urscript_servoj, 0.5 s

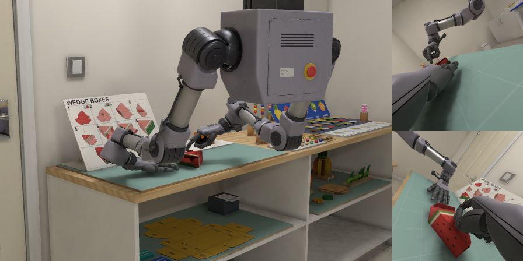R joints 21 0 90 54 -85 -61, 552 -100 858, 13 34 -93, 33 87 36, 0, tips 32 78 95, 26 106 123, 5 41 64, -11 37 59, -27 36 54. L joints 24 4 69 63 -92 -88, 506 122 766, 1 -37 -93, -1 93 -37, 29, tips 56 -104 74, 30 -143 97, 5 -154 102, -20 -145 97, -44 -122 85. Torso joints 453. Base. Camera -1164 1035 1297, 83 -54 -17, -55 -84 0
servoj([0.3619, 0.0068, 1.5795, 0.9350, -1.4840, -1.0682]) # right
rq_move(255) # right
set_thumb([0.032, 0.078, 0.095]) # right
set_index([0.026, 0.106, 0.123]) # right
set_middle([0.005, 0.041, 0.064]) # right
set_ring([-0.011, 0.037, 0.059]) # right
set_little([-0.027, 0.036, 0.054]) # right
servoj([0.4176, 0.0765, 1.2098, 1.1001, -1.6138, -1.5321]) # left
rq_move(177) # left
set_thumb([0.056, -0.104, 0.074]) # left
set_index([0.030, -0.143, 0.097]) # left
set_middle([0.005, -0.154, 0.102]) # left
set_ring([-0.020, -0.145, 0.097]) # left
set_little([-0.044, -0.122, 0.085]) # left
set_torso([0.453])
set_base([0.000, 0.000, 0.0000])

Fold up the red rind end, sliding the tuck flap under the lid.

servoj([0.3952, 0.0770, 1.4042, 1.2434, -1.3922, -1.2546]) # right
set_index([0.027, 0.110, 0.121]) # right
servoj([0.4180, 0.0767, 1.2082, 1.1002, -1.6133, -1.5333]) # left
rq_move(178) # left
set_middle([0.005, -0.153, 0.103]) # left
set_ring([-0.020, -0.144, 0.098]) # left
set_base([0.000, 0.000, 0.0001])
